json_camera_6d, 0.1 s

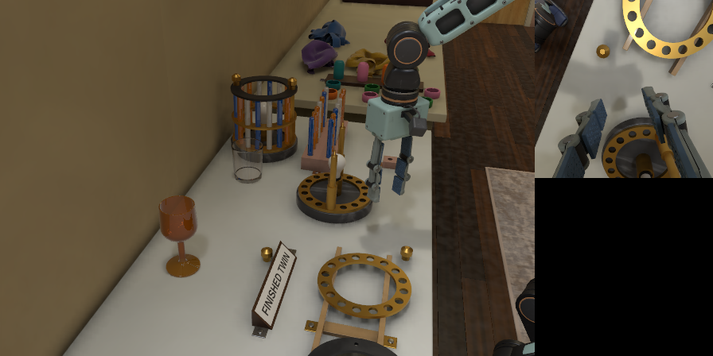R 233 17 1005, 0 86 51, -89 23 -39, 49. Base. Camera 669, 0 -86 -51
{"arm": {"position": [0.233, 0.017, 1.005], "rotation": [0.454, 0.457, -0.765, -0.891, 0.233, -0.389], "gripper": 0.049}, "base": [0.000, 0.000, 0.000]}

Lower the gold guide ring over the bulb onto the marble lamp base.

{"arm": {"position": [0.226, 0.039, 0.988], "rotation": [0.682, 0.376, -0.627, -0.731, 0.349, -0.586], "gripper": 0.049}, "base": [0.000, 0.000, 0.000]}
